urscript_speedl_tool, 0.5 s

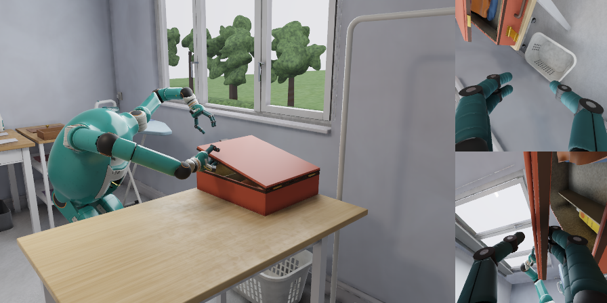R -54 429 1633, 56 -6 82, -16 97 19, 19, tips 0 -19 145, 12 18 146, -12 17 147. L -116 400 2118, 52 81 -25, -76 58 31, 61, tips 0 40 145, 12 -38 147, -12 -38 147. Base. Camera 624, 0 25 97, 100 1 0

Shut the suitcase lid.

speedl(in_tool([0.000, 0.000, 0.000, 0.00, 0.00, 0.00]), a=5) # right
rq_move(221) # right
set_thumb([0.000, 0.000, 0.000]) # right
set_index([0.000, 0.000, 0.000]) # right
set_middle([0.000, 0.000, 0.000]) # right
speedl(in_tool([0.134, -0.075, 0.061, 0.26, 0.15, 0.18]), a=5) # left
rq_move(132) # left
set_thumb([0.000, 0.000, 0.000]) # left
set_index([0.000, 0.000, 0.000]) # left
set_middle([0.000, 0.000, 0.000]) # left
set_base([0.000, 0.000, 0.000])
